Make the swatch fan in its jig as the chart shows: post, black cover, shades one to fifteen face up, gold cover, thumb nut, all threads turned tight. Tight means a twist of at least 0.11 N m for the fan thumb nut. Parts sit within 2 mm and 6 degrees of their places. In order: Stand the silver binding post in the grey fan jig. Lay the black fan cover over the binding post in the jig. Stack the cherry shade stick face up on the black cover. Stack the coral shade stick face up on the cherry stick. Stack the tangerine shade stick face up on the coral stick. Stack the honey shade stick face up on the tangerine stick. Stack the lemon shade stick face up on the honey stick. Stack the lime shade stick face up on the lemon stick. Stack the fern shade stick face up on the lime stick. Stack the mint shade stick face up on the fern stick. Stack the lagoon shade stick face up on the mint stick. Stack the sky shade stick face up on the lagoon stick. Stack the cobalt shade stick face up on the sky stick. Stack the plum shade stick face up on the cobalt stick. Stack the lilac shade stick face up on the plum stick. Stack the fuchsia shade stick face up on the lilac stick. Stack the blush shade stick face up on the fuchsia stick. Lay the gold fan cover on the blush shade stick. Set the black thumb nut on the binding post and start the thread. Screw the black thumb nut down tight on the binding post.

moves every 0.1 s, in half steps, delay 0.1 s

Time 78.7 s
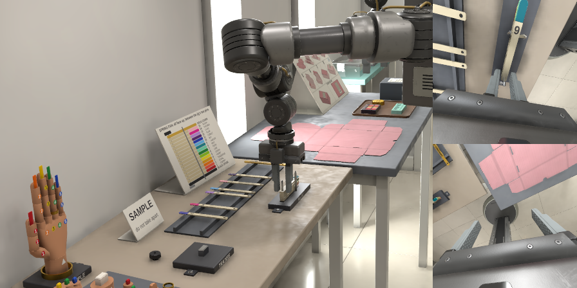C516 R612593758500600500561500579110e649485792 L533654672500600500591500458021e511551627

hold
L500484500500494500500
L500468500500484500500
L500456500500466500500
L499454503500448500500e501464491
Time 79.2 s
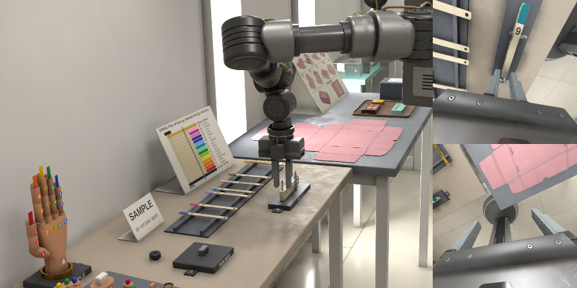C516 R612593758500600500561500579110e649485792 L533649672500600500595500469021e511548625

L485466511500440500500e501474497
L470484524500438500500e500488506
L456498535500432500500e498498515
L449504539500426500500e498498526
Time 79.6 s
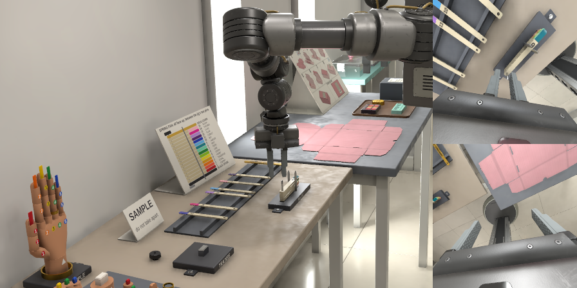C516 R613593758500600500561500579110e650485792 L528644676500600500599500513021e512545626

L447512539500422500500e498508526
L451524536500420500500e498522528
L458536532500422500500e498530526
L459538530501422502500
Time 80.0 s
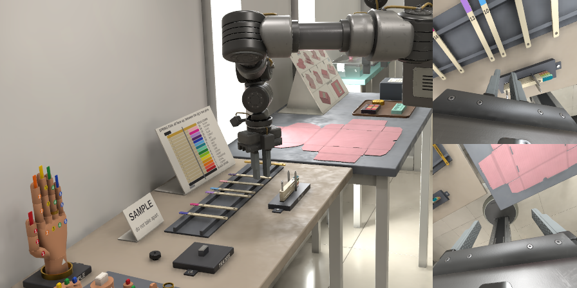C516 R612593758500600500561500579110e650485792 L518649684501600500578499563021e511548632

L468544525499426503500
L474546518500434500500
L485540513500458500500
L494532502501482502500
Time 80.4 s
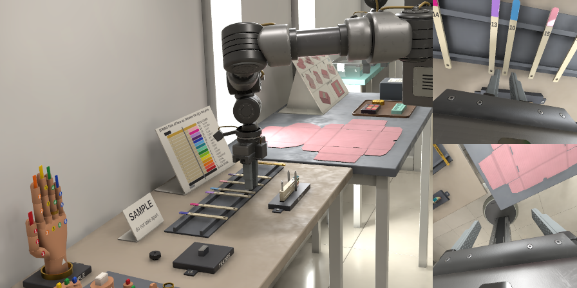C516 R612593758500600500561500579110e649485792 L513658688501600500543500590021e511555636

L500518500501496502500
hold
hold
hold
L500500500500500500479
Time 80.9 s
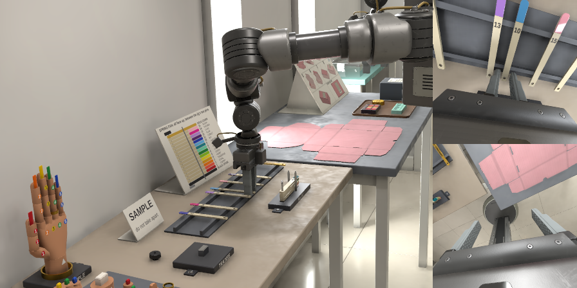C516 R612593758500600500561500579110e649485792 L513660688500600500541500591021e511557637

hold
hold
hold
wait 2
L502492499500504500500
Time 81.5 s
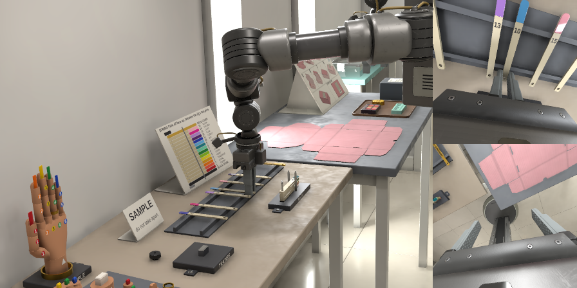C516 R612593758500600500561500579110e649485793 L513660688500600500541500591011e511557637

L502478499500512500500
L507464496500530500500
L515454489500554500500
L524454482500574500500
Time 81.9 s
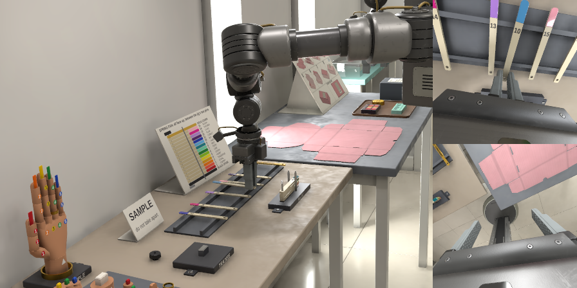C516 R612593758500600500561500579110e649485793 L514654687500600500559500581011e511553635

L531456478500582500500e501456483
L535462472500582500500
L537468472500580500500
L540476469499582498500
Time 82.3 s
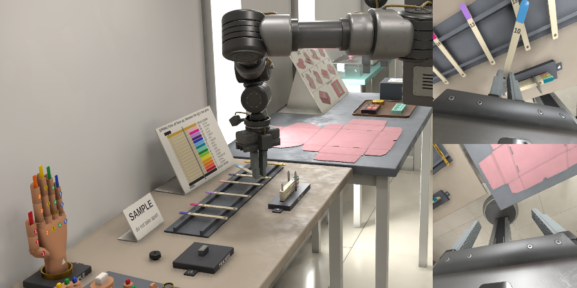C516 R612593758500600500561500579110e649485793 L521646682500600500593500536011e511545630

L546486467499584498500
L546494467499582498500
L544500467500576500500
L537500472500564500500e502492493
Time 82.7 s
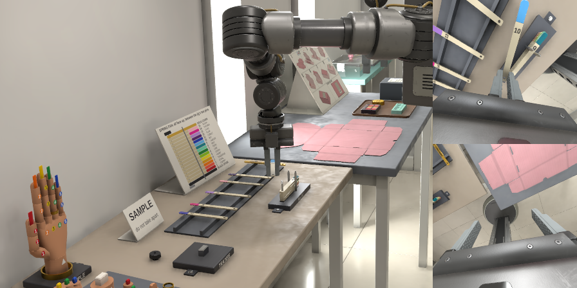C516 R612593758500600500561500579110e649485793 L530644675500600500598500480011e512544626

L528502481500544500500e501494496
L516504491500526500500
L505508496
L500508500
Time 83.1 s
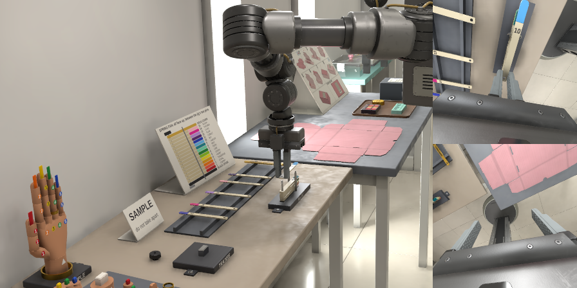C516 R613593758500600500561500579110e649485793 L534645672500600500591500459011e512544625

L500506500
hold
hold
L500502500
L501506502
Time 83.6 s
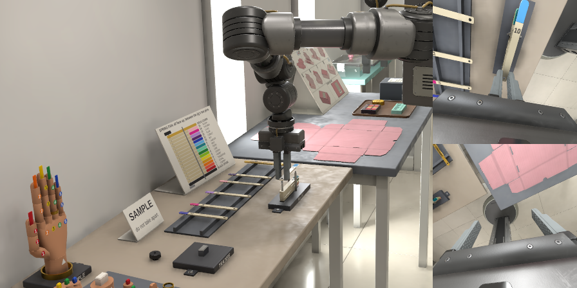C516 R612593758500600500561500579110e649485793 L534646672500600500591500459011e512544625

L501510502
L500510500
L500506500
L500502500
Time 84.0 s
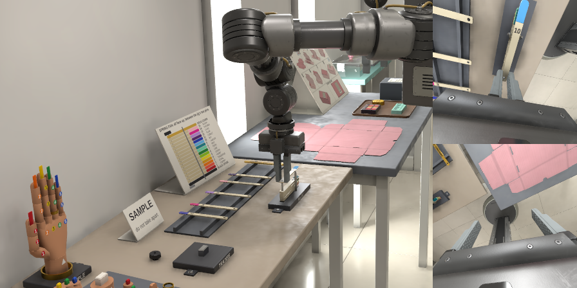C516 R612593758500600500561500579110e649485793 L534648672500600500591500459011e511546626

hold
hold
L500512500
L500524500
L500528500
